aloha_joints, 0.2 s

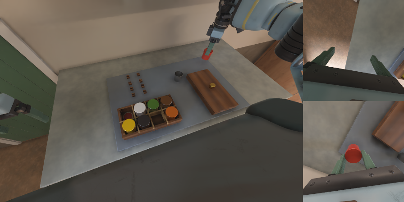R joints 128 46 -105 45 -79 85 -47, 632 -511 97, -1 1 -100, -70 71 1, 48. L joints -3 134 20 116 116 -56 39, 455 337 119, -1 0 -100, 0 -100 0, 110. Torso joints 336. Base. Head -19 58. Camera 202 -22 462, 50 -17 -85, -32 -95 0
[-0.056, 2.344, 0.346, 2.026, 2.031, -0.983, 0.685, 1.00, 2.230, 0.801, -1.840, 0.780, -1.376, 1.491, -0.815, 0.43, 0.336, 0.000, 0.000, 0.000, -0.330, 1.015]

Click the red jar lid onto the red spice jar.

[-0.056, 2.345, 0.346, 2.026, 2.031, -0.983, 0.686, 1.00, 2.337, 0.863, -1.899, 1.017, -1.358, 1.508, -0.652, 0.34, 0.336, 0.000, 0.000, 0.000, -0.330, 1.014]
